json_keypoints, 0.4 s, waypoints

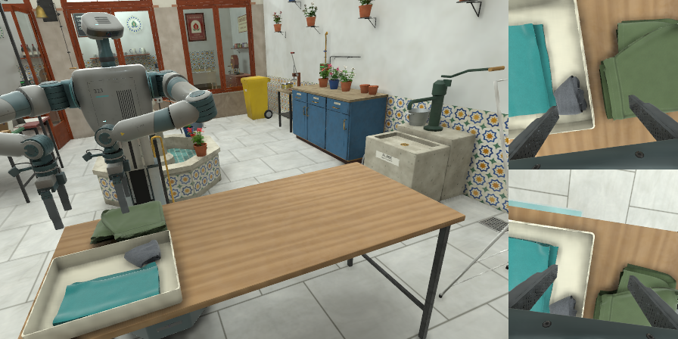R 484 -233 216, 0 0 -100, -100 1 0, 128. L 478 -24 217, 1 0 -100, -100 1 -1, 128. Base. Camera 1589 120 728, -87 30 -39, 35 93 -7
{"right": {"points": [484.1, -233.8, 336.4, 558.3, -233.9, 216.6, 410.3, -233.1, 216.3]}, "left": {"points": [476.7, -24.2, 337.2, 403.7, -23.7, 216.6, 551.5, -24.4, 217.7]}, "base": [0.0, 0.0, 0.000]}

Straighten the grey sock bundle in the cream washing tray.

{"done": true}
